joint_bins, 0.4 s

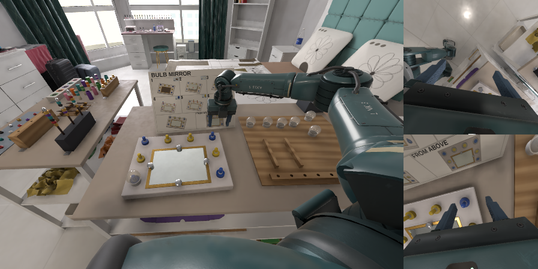R joints 91 52 -101 82 -95 73 54, 555 -342 909, 16 -4 -99, -38 -92 -2, 67. L joints 135 80 -110 128 111 -103 144, 311 322 1086, 1 0 -100, 100 7 1, 110. Torso joints 393. Base. Head -26 42. Camera 104 -37 1328, 67 -33 -67, -44 -90 0

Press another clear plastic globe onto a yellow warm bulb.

122 148 135 95 132 118 78 155 128 128 128 128 128 128 128 255 128 128 128 128 128 128
